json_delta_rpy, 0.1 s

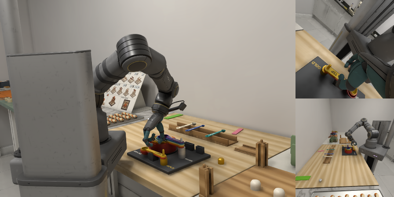R 122 -218 76, -7 -10 -99, -71 71 -3, 13, tips 15 21 91, 15 58 92, 6 36 62. Base. Camera -895 -378 444, 97 17 -19, 16 -99 -6

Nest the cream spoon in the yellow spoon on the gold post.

{"arm": {"position": {"x": 11.1, "y": -1.8, "z": 5.0}, "rotation": {"roll": 0.0, "pitch": -0.1, "yaw": -1.6}, "grip": 0.19, "thumb": {"thumb_x": -1.1, "thumb_y": -2.1, "thumb_z": 0.0}, "index": {"index_x": -1.0, "index_y": 1.9, "index_z": 0.1}}}
